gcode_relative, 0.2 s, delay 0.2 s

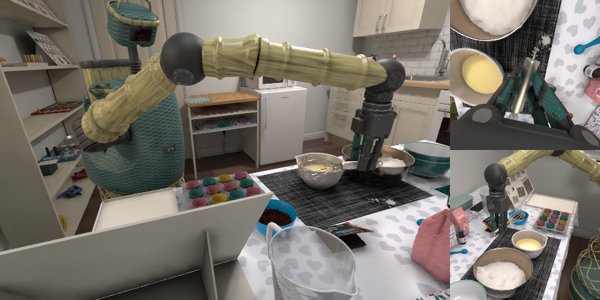R 891 147 134, -5 4 -100, 71 -70 -6, 23. Base. Camera 963 -565 424, -59 72 -37, 79 62 -5

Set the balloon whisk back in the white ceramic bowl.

G91 G1 X0.0 Y0.0 Z-6.4 A-0.8 B0.9 C0.2 S13.4
